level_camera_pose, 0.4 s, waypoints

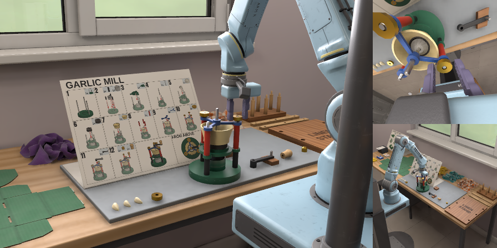R 130 304 1098, -1 100 0, 91 0 41, 36. Base. Camera 1252, 0 29 96, 100 -1 0
R532576524499600500591500541036 B500500500

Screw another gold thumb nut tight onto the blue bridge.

R535576522500600500526500597036
